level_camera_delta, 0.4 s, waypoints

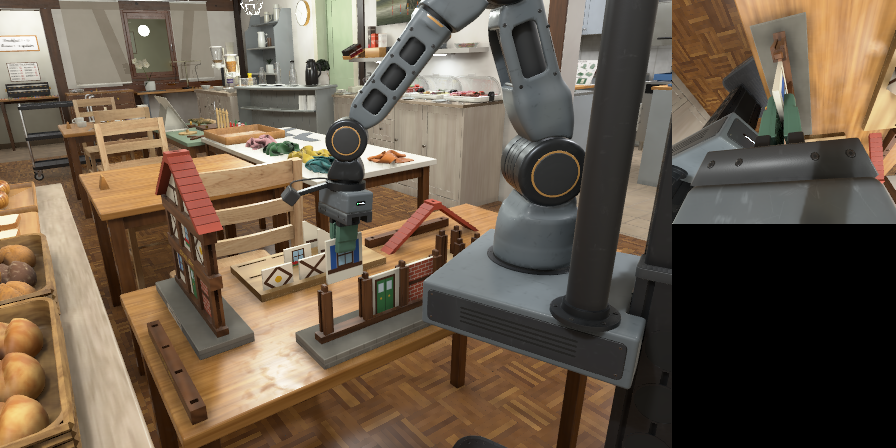R 0 319 797, -8 100 -5, -53 0 85, 5. Base. Camera 521, -1 33 94, 100 4 0

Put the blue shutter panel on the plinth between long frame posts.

R500509500500500500495 B500500500
